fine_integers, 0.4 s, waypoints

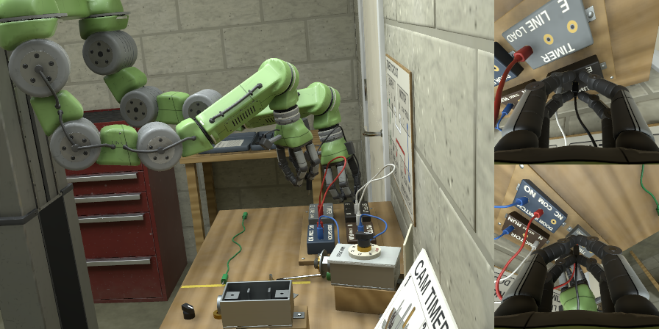R 575 26 152, 13 13 -98, -70 71 0, 0, tips 18 -5 147, 18 5 147, -18 6 147, -18 -9 147. L 683 105 74, 21 -10 -97, 43 91 0, 4, tips 18 10 146, 18 -9 146, -18 -12 146, -18 10 146. Base. Camera 649 -1298 544, -15 96 -25, 99 12 -10
57483,2590,15246,-11284,27403,1061,0,1842,-471,14679,1842,549,14738,-1842,648,14704,-1842,-892,14723,68346,10486,7447,6348,28442,-749,365,1842,1041,14580,1842,-924,14550,-1842,-1214,14600,-1842,980,14554,0,0,0

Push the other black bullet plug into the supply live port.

57416,2619,15280,-11289,27399,1061,59,1842,918,13987,1842,-1738,13536,-1842,-1440,13605,-1842,1264,13627,66465,11563,11576,8703,28360,-376,1626,1842,1560,14650,1842,-1558,14656,-1842,-1625,14663,-1842,1672,14657,5,-2,2
